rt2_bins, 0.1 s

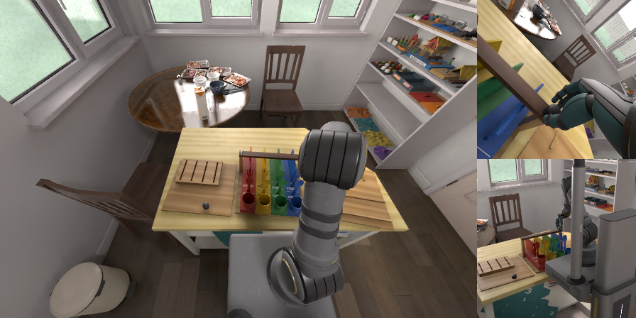R 499 -139 172, 0 0 -100, 100 -6 0, 24, tips 14 24 105, 17 64 106, 3 56 107. Base. Head 0 52. Camera 14 159 751, 62 0 -78, 0 -100 0

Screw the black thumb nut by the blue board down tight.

0 128 128 128 128 128 115 227 128 128 128 128 128 128 128 128 128 128 128 128 128 128
